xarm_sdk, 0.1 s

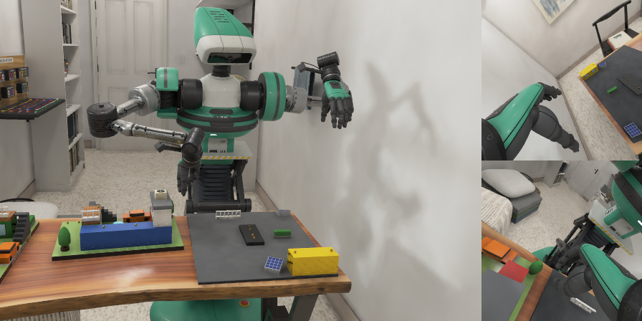R 319 -152 877, -1 -3 -100, -100 -4 1, 18, tips 15 30 124, 24 63 126, 6 64 126, -10 40 66, -21 39 60. L 360 328 1126, 0 -1 -100, -100 1 0, 96, tips 15 12 123, 21 -106 124, 4 -106 125, -13 -107 122, -28 -104 102. Base. Camera 1654 -231 1336, -95 19 -25, 19 98 5
right.set_servo_cartesian([318.9, -152.3, 877.0, 179.5, -1.8, -87.8])
right.set_gripper_position(162)
right.move_thumb(15.0, 30.2, 124.3)
right.move_index(23.6, 63.3, 125.9)
right.move_middle(6.0, 63.8, 125.7)
right.move_ring(-9.7, 40.1, 66.3)
right.move_little(-21.0, 39.1, 59.9)
left.set_servo_cartesian([360.4, 328.0, 1125.7, -179.8, -0.3, -90.6])
left.set_gripper_position(850)
left.move_thumb(15.0, 12.0, 123.1)
left.move_index(21.1, -105.7, 124.2)
left.move_middle(4.0, -106.2, 125.3)
left.move_ring(-12.6, -106.9, 121.5)
left.move_little(-28.2, -104.4, 102.2)
base.move(0.0, 0.0, 0.0)

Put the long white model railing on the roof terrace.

right.set_servo_cartesian([319.1, -99.9, 862.5, 179.7, -1.0, -88.3])
right.set_gripper_position(165)
right.move_thumb(15.0, 30.1, 124.3)
right.move_index(23.7, 63.7, 126.1)
right.move_middle(6.0, 64.0, 125.7)
right.move_ring(-9.7, 40.2, 66.5)
right.move_little(-21.2, 39.1, 59.7)
left.set_servo_cartesian([360.4, 328.0, 1125.6, -179.9, -0.4, -90.6])
